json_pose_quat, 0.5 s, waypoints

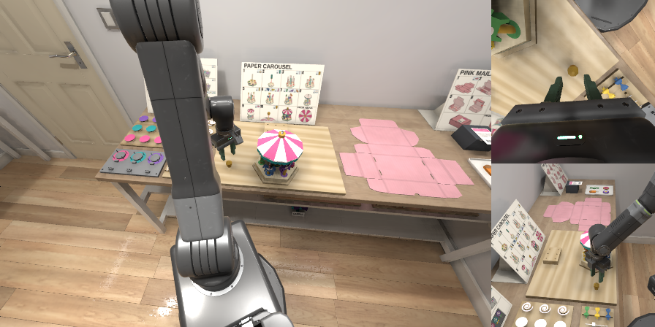R 428 -168 97, 0 0 -100, -31 95 0, 42. Camera -97 -30 685, 59 -24 -77, -38 -92 0
{"arm": {"position": [0.428, -0.168, 0.097], "rotation": [0.000, 0.158, -0.987, -0.001], "gripper": 0.042}}

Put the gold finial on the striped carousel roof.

{"arm": {"position": [0.428, -0.168, 0.047], "rotation": [0.001, 0.162, -0.987, 0.000]}}
